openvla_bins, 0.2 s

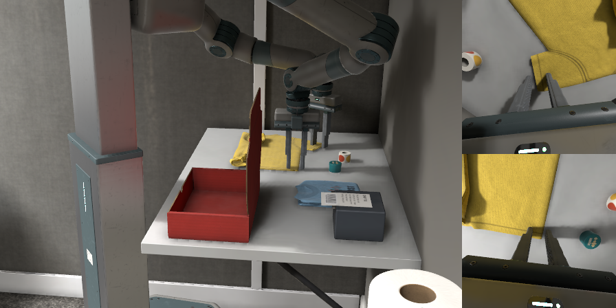R 193 30 1777, 0 94 33, 99 4 -11, 29. L 293 -38 1977, 0 95 33, -75 -22 62, 33. Base. Camera 634, 0 -94 -33

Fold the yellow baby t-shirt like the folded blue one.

128 130 129 128 128 128 59 128 130 129 128 128 128 66 128 128 128
